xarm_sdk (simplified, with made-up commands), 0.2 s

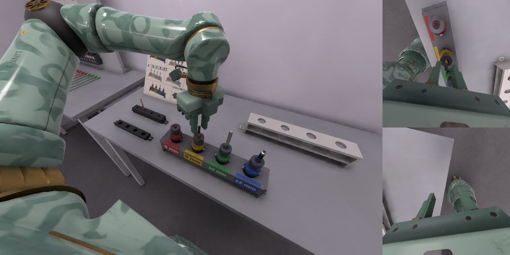R 314 -403 1053, 0 0 -100, -92 -40 0, 55. L 407 144 1040, 0 0 -100, 89 -45 0, 26. Base. Head 28 46. Camera 163 38 1311, 61 33 -72, 48 -88 0
right.set_servo_cartesian([313.9, -402.7, 1052.8, 179.7, 0.0, -66.7])
right.set_gripper_position(426)
left.set_servo_cartesian([407.3, 143.7, 1040.4, 179.9, 0.1, 63.1])
left.set_gripper_position(203)
base.move(0.0, 0.0, 0.0)
head.move(28.5, 45.8)

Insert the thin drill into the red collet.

right.set_servo_cartesian([313.7, -402.6, 1052.9, 179.7, 0.0, -66.6])
left.set_servo_cartesian([412.5, 162.1, 1071.0, 179.9, 0.1, 64.1])
head.move(28.3, 45.8)
